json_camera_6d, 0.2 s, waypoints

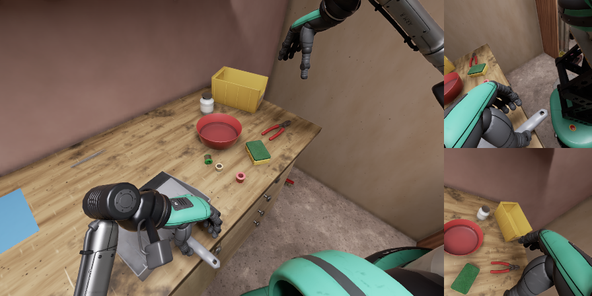R 186 -220 521, -6 71 70, -24 -69 68, 96, tips 15 -12 123, 21 106 124, 4 106 125, -13 107 122, -28 104 102. L -43 199 425, 12 83 54, -76 42 -49, 46, tips 15 -16 124, 21 -77 125, 4 -77 126, -12 -78 122, -27 -80 109. Camera 539, 6 -71 -70
{"right": {"position": [0.186, -0.220, 0.521], "rotation": [-0.968, 0.125, -0.215, -0.241, -0.694, 0.679], "gripper": 0.096, "thumb": [0.015, -0.012, 0.123], "index": [0.021, 0.106, 0.124], "middle": [0.004, 0.106, 0.125], "ring": [-0.013, 0.107, 0.122], "little": [-0.028, 0.104, 0.102]}, "left": {"position": [-0.043, 0.199, 0.425], "rotation": [0.634, 0.358, -0.686, -0.765, 0.424, -0.485], "gripper": 0.046, "thumb": [0.015, -0.016, 0.124], "index": [0.021, -0.077, 0.125], "middle": [0.004, -0.077, 0.126], "ring": [-0.012, -0.078, 0.122], "little": [-0.027, -0.080, 0.109]}}

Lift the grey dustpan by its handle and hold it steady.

{"right": {"position": [0.187, -0.220, 0.522], "rotation": [-0.969, 0.125, -0.215, -0.240, -0.694, 0.679], "gripper": 0.096, "thumb": [0.015, -0.012, 0.123], "index": [0.021, 0.106, 0.124], "middle": [0.004, 0.106, 0.125], "ring": [-0.013, 0.107, 0.122], "little": [-0.028, 0.104, 0.102]}, "left": {"position": [-0.048, 0.210, 0.423], "rotation": [0.628, 0.341, -0.699, -0.769, 0.411, -0.490], "gripper": 0.046, "thumb": [0.015, -0.016, 0.124], "index": [0.021, -0.077, 0.125], "middle": [0.004, -0.077, 0.126], "ring": [-0.012, -0.078, 0.122], "little": [-0.027, -0.080, 0.109]}}
